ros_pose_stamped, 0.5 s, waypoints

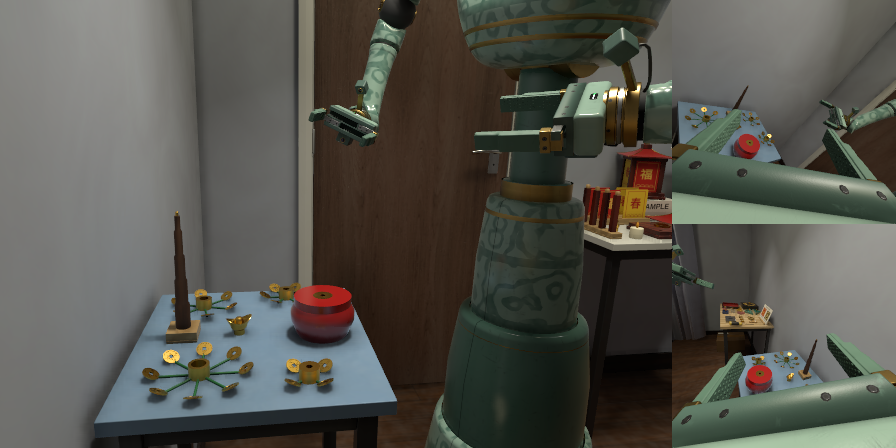R 278 -285 346, 70 71 -7, 68 -62 40, 110. L 281 170 374, 51 -86 -7, -79 -49 37, 110. Base. Camera 744 635 383, -44 -87 -23, -89 45 2
right_pose: {position: {x: 0.2776, y: -0.2848, z: 0.3461}, orientation: {x: -0.602, y: -0.415, z: -0.669, w: 0.132}}
right_gripper: {position: 0.1100}
left_pose: {position: {x: 0.2810, y: 0.1696, z: 0.3740}, orientation: {x: 0.693, y: -0.236, z: 0.517, w: 0.444}}
left_gripper: {position: 0.1100}
base: {forward: 0.0000, left: 0.0000, turn_left: 0.000}

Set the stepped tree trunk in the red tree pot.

right_pose: {position: {x: 0.2768, y: -0.2835, z: 0.3467}, orientation: {x: -0.602, y: -0.415, z: -0.669, w: 0.131}}
left_pose: {position: {x: 0.2800, y: 0.1711, z: 0.3740}, orientation: {x: 0.692, y: -0.236, z: 0.517, w: 0.444}}
base: {forward: 0.0156, left: -0.0159, turn_left: 0.025}
